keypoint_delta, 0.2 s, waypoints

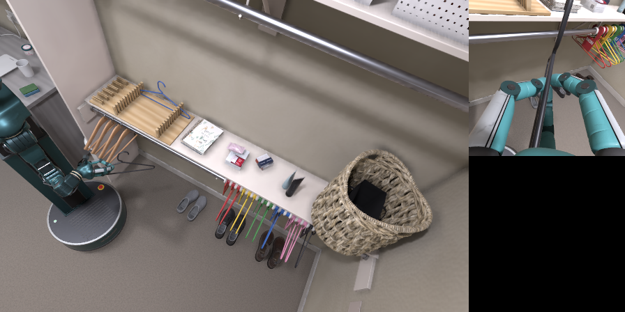R -499 1306 720, 82 34 46, 38 29 -88, 3, tips 0 -5 150, 11 6 153, -11 6 153. Base. Camera 2320, 11 83 54, 99 -14 0

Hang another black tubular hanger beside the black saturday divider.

R501500499502501497499498505t500506499i500499500m500500500 B521500503
